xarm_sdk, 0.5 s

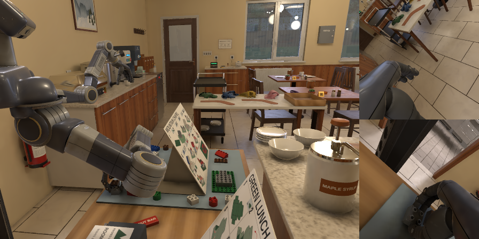R 293 -95 29, 0 0 -100, -80 60 0, 26, tips 15 26 124, 24 67 125, 6 67 125, -10 40 62, -21 39 56. L 620 470 357, 0 0 -100, -94 -34 0, 96, tips 15 12 123, 21 -106 124, 4 -106 125, -13 -107 122, -28 -104 102. Base. Camera 15 -914 548, 56 77 -29, 80 -60 -3
right.set_servo_cartesian([293.3, -94.5, 29.1, 180.0, 0.1, -126.6])
right.set_gripper_position(227)
right.move_thumb(15.1, 26.3, 123.8)
right.move_index(24.0, 66.9, 125.2)
right.move_middle(6.2, 67.0, 125.0)
right.move_ring(-9.8, 40.5, 62.4)
right.move_little(-20.8, 39.2, 56.0)
left.set_servo_cartesian([620.1, 470.3, 356.8, 179.9, 0.0, -70.1])
left.set_gripper_position(850)
left.move_thumb(15.0, 12.0, 123.1)
left.move_index(21.1, -105.7, 124.2)
left.move_middle(4.0, -106.2, 125.3)
left.move_ring(-12.5, -106.9, 121.5)
left.move_little(-28.1, -104.4, 102.2)
base.move(0.0, 0.0, 0.0)

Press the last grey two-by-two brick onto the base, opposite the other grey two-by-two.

right.set_servo_cartesian([290.7, -104.1, 86.6, 180.1, 0.4, -137.2])
right.set_gripper_position(98)
right.move_thumb(18.2, 56.6, 112.5)
right.move_index(22.0, 51.0, 120.2)
right.move_middle(5.6, 51.1, 118.2)
right.move_ring(-9.7, 41.0, 58.2)
right.move_little(-20.7, 39.7, 52.5)
left.set_servo_cartesian([620.1, 470.4, 356.9, 179.9, 0.0, -70.1])
